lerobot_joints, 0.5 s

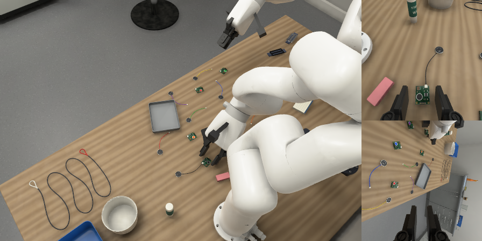R joints -73 68 93 140 -34 31 -140, 453 -69 1005, 0 80 -60, 0 60 80, 16. L joints -47 -28 106 153 1 58 141, 246 226 838, -2 71 -70, 100 3 0, 42. Camera 17 617 1696, 38 -41 -83, -72 -69 1
{"right_j1.pos": -72.8, "right_j2.pos": 68.4, "right_j3.pos": 93.1, "right_j4.pos": 140.4, "right_j5.pos": -34.2, "right_j6.pos": 30.9, "right_j7.pos": -140.1, "right_grip.pos": 18, "left_j1.pos": -47.3, "left_j2.pos": -27.9, "left_j3.pos": 105.9, "left_j4.pos": 152.8, "left_j5.pos": 1.4, "left_j6.pos": 58.0, "left_j7.pos": 141.3, "left_grip.pos": 47}

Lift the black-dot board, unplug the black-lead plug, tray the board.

{"right_j1.pos": -72.8, "right_j2.pos": 68.4, "right_j3.pos": 93.1, "right_j4.pos": 140.3, "right_j5.pos": -34.2, "right_j6.pos": 30.9, "right_j7.pos": -140.1, "right_grip.pos": 18, "left_j1.pos": -50.2, "left_j2.pos": -29.1, "left_j3.pos": 109.1, "left_j4.pos": 152.8, "left_j5.pos": 2.8, "left_j6.pos": 56.1, "left_j7.pos": 140.7, "left_grip.pos": 47}
